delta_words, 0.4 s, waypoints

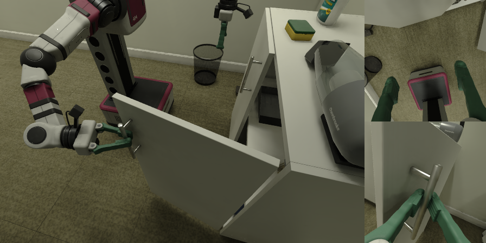R -151 409 273, 99 13 4, 4 0 -100, 5. L 168 370 751, 0 100 0, -25 0 -97, 100. Camera 1102, 0 78 63, 100 0 0

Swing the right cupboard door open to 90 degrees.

R left 20 near 67 cw 12 tipleft 1 open 1 L right 0 tipaway 0
